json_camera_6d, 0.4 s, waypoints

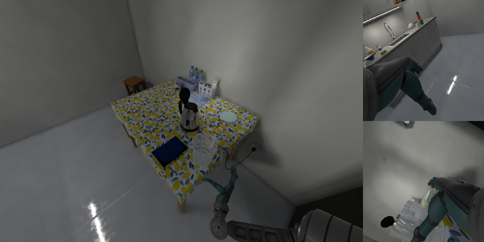R 186 253 614, -35 -77 53, 94 -24 26, 96, tips 15 -37 106, 21 129 107, 4 130 108, -13 131 105. L -494 483 208, -8 60 80, 99 -5 14, 96, tips 15 12 123, 21 -106 124, 4 -106 125, -13 -107 122. Base. Head -39 45. Camera 741, 0 -71 -71
{"right": {"position": [0.186, 0.253, 0.614], "rotation": [0.068, -0.587, -0.807, 0.935, -0.244, 0.257], "gripper": 0.096, "thumb": [0.015, -0.037, 0.106], "index": [0.021, 0.129, 0.107], "middle": [0.004, 0.130, 0.108], "ring": [-0.013, 0.131, 0.105]}, "left": {"position": [-0.494, 0.483, 0.208], "rotation": [-0.120, -0.802, 0.586, 0.989, -0.048, 0.137], "gripper": 0.096, "thumb": [0.015, 0.012, 0.123], "index": [0.021, -0.106, 0.124], "middle": [0.004, -0.106, 0.125], "ring": [-0.013, -0.107, 0.122]}, "base": [0.000, 0.000, 0.000], "head": [-0.680, 0.786]}

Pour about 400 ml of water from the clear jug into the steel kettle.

{"done": true}
